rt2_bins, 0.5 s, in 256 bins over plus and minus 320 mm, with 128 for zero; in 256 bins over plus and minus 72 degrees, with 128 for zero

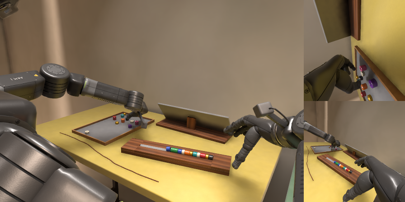R 545 -293 134, 1 58 -81, 81 47 35, 96, tips 15 -12 123, 21 106 124, 4 106 125, -13 107 122, -28 104 102. L 757 255 39, 14 79 -60, -99 17 0, 22, tips 15 -21 124, 15 -72 125, 7 -44 74, -10 -40 66, -22 -39 60. Base. Camera -7 -450 407, 76 59 -27, 61 -79 0

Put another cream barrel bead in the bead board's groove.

0 128 128 128 128 128 128 0 128 128 128 128 128 128 128 128 128 128 128 128 128 128 128 128 128 118 128 128 128 222 128 126 128 128 131 128 128 128 128 128 128 128 128 128 128 128 128 128
